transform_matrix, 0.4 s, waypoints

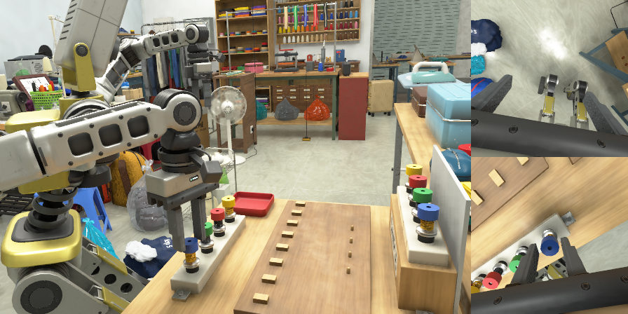R 165 -451 82, 0 0 -100, -89 -46 0, 35. L 404 199 212, 0 0 -100, 0 -100 0, 110. Base. Camera 32 -1014 377, 35 89 -27, 92 -38 -6
right matrix: 0.459 -0.888 0.002 0.165 -0.888 -0.459 0.001 -0.451 0.000 -0.002 -1.000 0.082; gripper: 0.035
left matrix: 1.000 0.000 -0.001 0.404 0.000 -1.000 -0.001 0.199 -0.001 0.001 -1.000 0.212; gripper: 0.110
base: 0.000 0.000 0.000

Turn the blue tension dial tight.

right matrix: 0.828 -0.561 0.003 0.165 -0.561 -0.828 0.002 -0.451 0.001 -0.003 -1.000 0.082; gripper: 0.000
